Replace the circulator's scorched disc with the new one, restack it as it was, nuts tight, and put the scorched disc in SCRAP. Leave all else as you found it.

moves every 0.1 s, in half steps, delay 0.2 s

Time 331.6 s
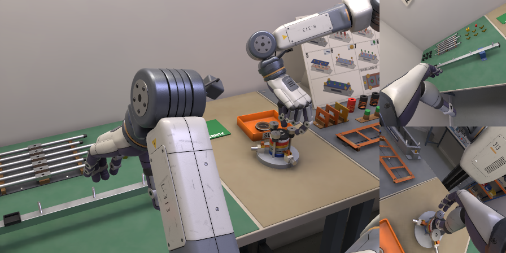C530 R564640492500600501574500433029t515525624i524569625m506569625r490540564l478539557e619570511 L476606385500600500572500430096t515512623i521394624m504394625r487393622l472396602e514610307

R488470505500398500500e468476466
R490482506500394500500l501500501e477478473
R492488506500392498500
R492490508500392500500
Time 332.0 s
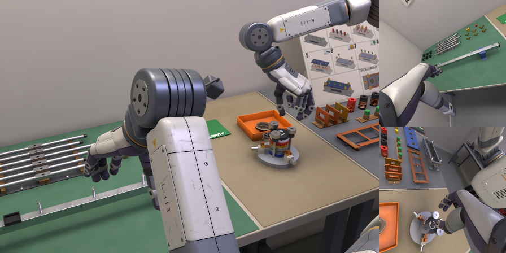C530 R562632493499600501597501478029t515525624i524569625m507569625r490540566l478539559e614565506 L476606385500600500572500430096t515512623i521394624m504394625r487393622l472396602e514610307

R490492507500390500500e511456483
R490496507500390500500e523450487
R490496506502392500500
R490498506500392500500
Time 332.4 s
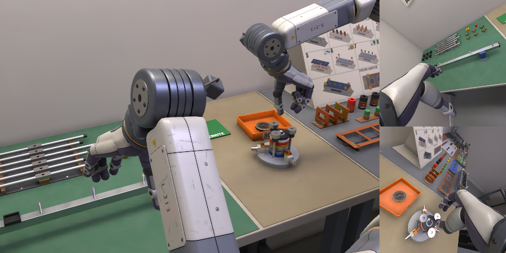C530 R560630494499600500586501551029t515525624i524569625m507569625r490540566l479539559e613560503 L476606385500600500572500430096t515512623i521394624m504394625r487393622l472396602e514610307

R490498507500392500500
R490500507500390500500
R492500508500390500500
R492502506500392500500
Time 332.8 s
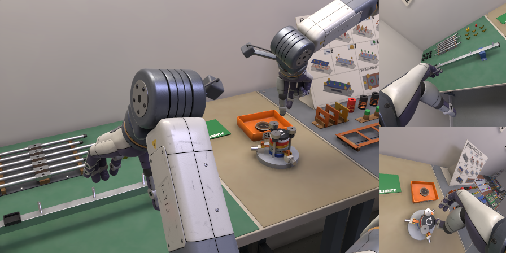C530 R558629496499600499528501596029t515525624i524569625m507569625r490540566l479539559e622555505 L476606385500600500572500430096t515512623i521394624m504394625r487393622l472396602e514610307

R490504507500392500500
R490508507500392500500
R490510507500392500500
R492516508500394502500
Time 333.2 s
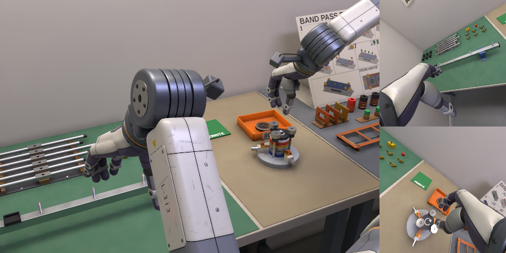C530 R556630497500600499453501589029t515525624i524569625m507569625r490540566l479539559e638558514 L476606384500600500572500430096t515512623i521394624m504394625r487393622l472396602e514610307

R492522508500402502500e561546525
R492528508498418502500e537540518
R494536506498444502500e517534513
R496536504498470502500
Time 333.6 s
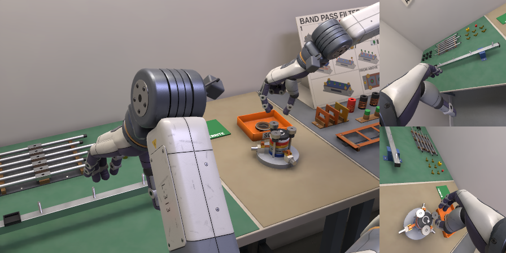C530 R554632498500600501406500535029t515525624i524569625m507569625r490540566l479539559e653568520 L476606385500600500572500430096t515512623i521394624m504394625r487393622l472396602e514610307

R500522502500488500500
hold
R500500500
hold
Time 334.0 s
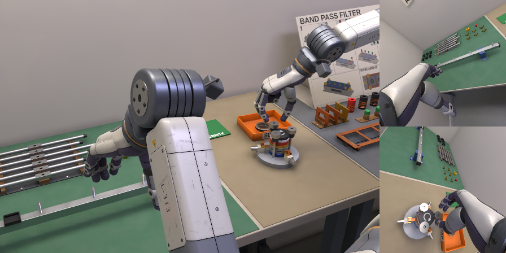C530 R553638499500600500400500509029t515525624i524569625m507569625r490540566l479539559e655573522 L476606385500600500572500430096t515512623i521394624m504394625r487393622l472396602e514610307

hold
R500506502
R500514500
R500520500
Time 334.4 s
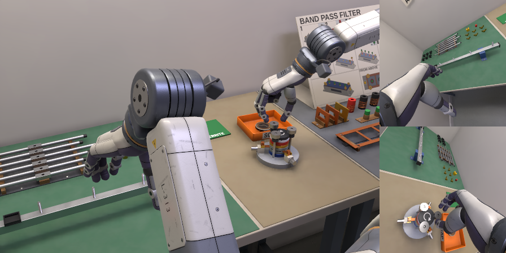C530 R553639499500600500400500508029t515525624i524569625m507569625r490540566l479539559e655573522 L476606385500600500572500430096t515512623i521394624m504394625r487393622l472396602e514610307

R500522500
R500514500
hold
hold
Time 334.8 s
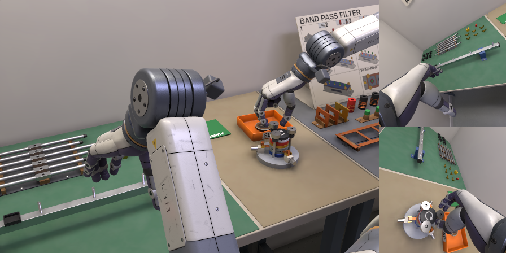C530 R553642499500600500400500508029t515525624i524569625m507569625r490540566l479539559e654574523 L476606385500600500572500430096t515512623i521394624m504394625r487393622l472396602e514610307

R500502500500502500500t500504500i500497500m500496500
hold
R500502498498504500500i500497500m500495500
Rt500501500i500496500m500495500
R500500500500502500500t500499500m500495500
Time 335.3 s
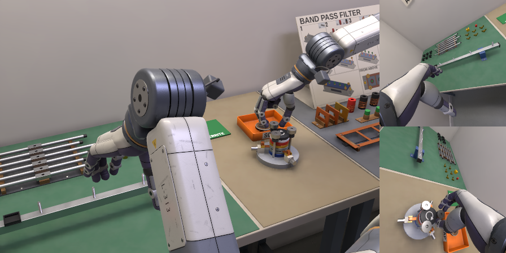C530 R553643499500600500400500509024t515527624i524567625m507566625r490540566l479539559e654575523 L476606385500600500572500430096t515512623i521394624m504394625r487393622l472396602e514610307

R500500500500504500500i500496500m499500500
R500500500500514500500t500499500i500496500
R500500500500526500500
R500502500500550498500t500504499i500499499m500498499
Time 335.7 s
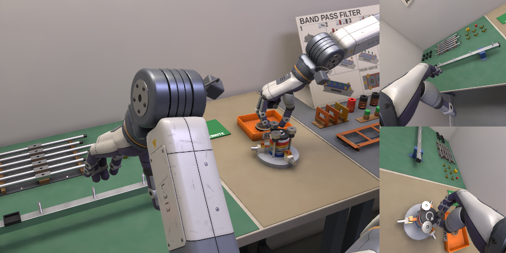C530 R553643499500600499401500511021t515527624i524563625m507563626r490540566l479539559e654575523 L476606385500600500572500430096t515512623i521394624m504394625r487393622l472396602e514610307

R500502500500572498500t501513497i499496498m500493498r500500498l500500498
R500500500502590500500t502521494i498492497m500489496r500500497e435478483
R500500500502602500500t502520494i498491498m500488496l501500497
R500498500500606500500i498491497r500500497
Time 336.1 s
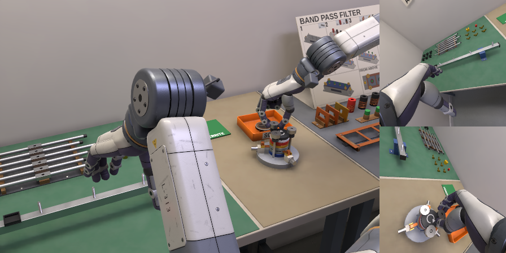C530 R553643499501600499409501542018t515529624i524562625m506563625r490540565l479539559e649573522 L476606385500600500572500430096t515512623i521394624m504394625r487393622l472396602e514610307

R500500500500608500500t501520493i498490497m499488495r500500497l501500498
R500500500500608500500t502521492i498489496m499487494l500500498e406490461
R502500500500608500500t502522492r500500497l500500498
R502500500500608498500l500500498
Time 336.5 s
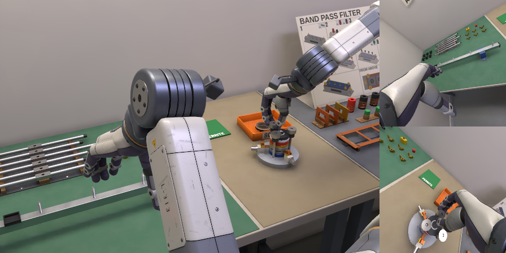C530 R553643499500600499459500591016t515531624i523561625m506562625r490540562l479540556e632570517 L476606385500600500572500430096t515512623i521394624m504394625r487393622l472396602e514610307

R502500500500608498500r500501497l500501498e424496454
R502500500500606498500
R502498498502606500500e448506465
R502500498500606500500t501522492r499501498l500501498
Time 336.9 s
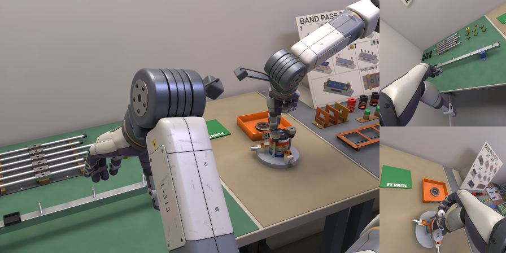C530 R553643499500600499532501595015t516531624i523560625m506562625r491540559l479540553e616570509 L476606385500600500572500430096t515512623i521394624m504394625r487393622l472396602e514610307

R500500498500606500500e468540490
R500500498500606500500
R500500498500604500500
R500500498500596500500t500522492r500502499
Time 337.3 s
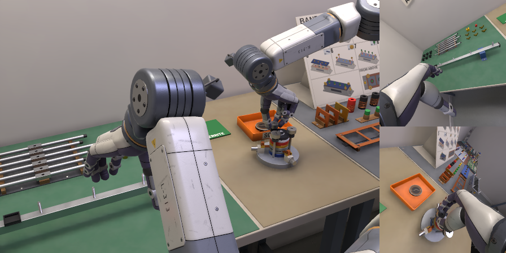C530 R553643499500600500588500548015t516531624i523561625m506562625r490542557l478541551e607574504 L476606385500600500572500430096t515512623i521394624m504394625r487393622l472396602e514610307

R500500498500586500500
R500500498500580502500
R500500498500580502500
R500500498500580502500
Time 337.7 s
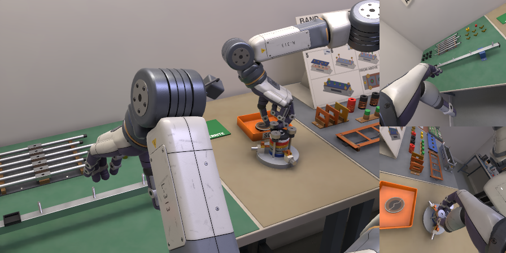C530 R553643499501600501598500482015t515531624i524560625m506562625r490543556l478541551e605580505 L476606385500600500572500430096t515512623i521394624m504394625r487393622l472396602e514610307

R500500498500580500500
R498500498500580502500e541498528
R498500496500580502500t506522492i498491497
R498498496500582502500
